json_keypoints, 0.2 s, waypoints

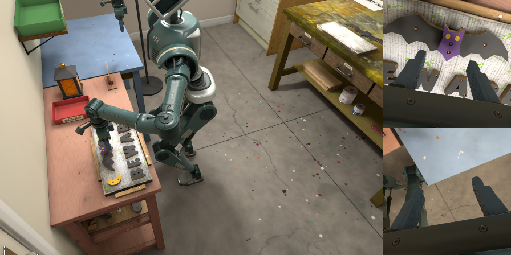R 285 -389 228, 0 0 -100, -1 -100 0, 70. L 397 373 90, 0 0 -100, 18 -98 0, 60. Base. Camera 190 1178 1027, -14 -65 -74, -98 20 1
{"right": {"points": [285.6, -389.6, 347.6, 285.5, -344.1, 227.6, 285.0, -434.5, 227.5]}, "left": {"points": [397.2, 373.5, 209.7, 403.8, 333.8, 89.6, 389.5, 413.0, 89.7]}, "base": [0.0, 0.0, 0.000]}

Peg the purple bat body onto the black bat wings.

{"right": {"points": [285.5, -389.5, 347.4, 285.4, -344.1, 227.5, 284.9, -434.5, 227.3]}, "left": {"points": [374.7, 372.8, 248.6, 381.2, 333.3, 128.6, 366.9, 412.4, 128.7]}, "base": [-0.1, -0.1, 0.000]}
